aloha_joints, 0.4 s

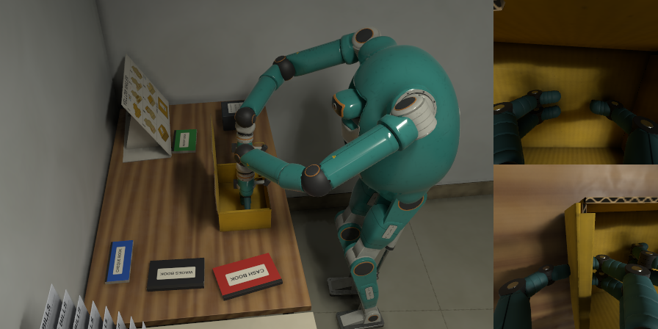R joints 70 33 -70 81 72 -70 -30, 496 -41 27, 7 19 -98, -2 98 19, 8, tips 0 -15 128, 12 11 128, -12 11 128. L joints 68 33 -69 76 67 -81 -34, 498 114 3, 2 3 -100, 0 100 3, 37, tips 0 27 129, 12 -27 131, -12 -28 131. Torso joints 483. Base. Camera 567 1420 1238, -5 -78 -62, -100 8 -3
[1.185, 0.576, -1.200, 1.326, 1.173, -1.411, -0.597, 0.30, 0.000, 0.027, 0.129, 0.012, -0.027, 0.131, -0.012, -0.028, 0.131, 1.219, 0.573, -1.215, 1.407, 1.250, -1.229, -0.531, 0.07, 0.000, -0.015, 0.128, 0.012, 0.011, 0.128, -0.012, 0.011, 0.128, 0.483, 0.000, 0.000, 0.000]

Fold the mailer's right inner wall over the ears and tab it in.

[1.181, 0.553, -1.221, 1.293, 1.152, -1.404, -0.591, 0.39, 0.000, 0.027, 0.129, 0.012, -0.041, 0.138, -0.012, -0.035, 0.136, 1.041, 0.693, -1.107, 1.521, 1.266, -0.930, -0.697, 0.09, 0.000, -0.016, 0.128, 0.012, 0.013, 0.127, -0.012, 0.013, 0.127, 0.481, 0.000, 0.000, 0.000]
